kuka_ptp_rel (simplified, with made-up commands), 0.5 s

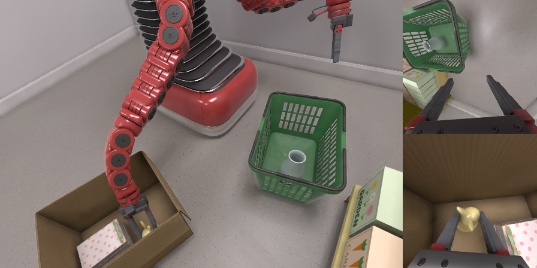R joints 51 15 17 4 59 -18 105, 327 -711 94, 47 -26 -84, -46 -89 2, 44. L joints 5 9 30 31 85 -35 52, 560 153 349, 32 -28 -90, -22 91 -36, 80. Torso joints 120. Camera 655 -677 795, -49 44 -75, 77 62 -14

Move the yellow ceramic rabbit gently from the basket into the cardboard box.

R: PTP_REL {A1 0.25, A2 0.17, A3 -0.17, A4 -0.20, A5 -0.16, A6 0.09, A7 -0.42}
R: GRIP(69.9)
